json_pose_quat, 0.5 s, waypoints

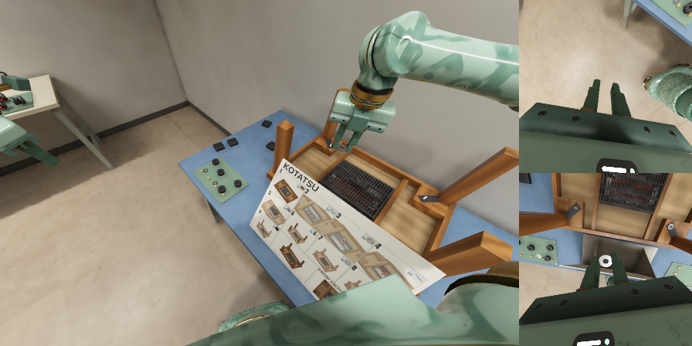R 424 -315 349, 5 -3 -100, -63 -77 -1, 21. L 555 382 358, 21 5 -98, -67 -72 -18, 21. Base. Head -15 50. Camera 152 -20 641, 62 -17 -77, -26 -97 0
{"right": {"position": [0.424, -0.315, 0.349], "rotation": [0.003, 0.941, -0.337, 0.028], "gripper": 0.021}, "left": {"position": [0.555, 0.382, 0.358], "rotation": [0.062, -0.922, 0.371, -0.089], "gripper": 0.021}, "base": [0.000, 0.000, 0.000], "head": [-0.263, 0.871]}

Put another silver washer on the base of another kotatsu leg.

{"right": {"position": [0.386, -0.498, 0.370], "rotation": [0.018, 0.883, -0.468, 0.041], "gripper": 0.000}, "left": {"position": [0.556, 0.382, 0.358]}}
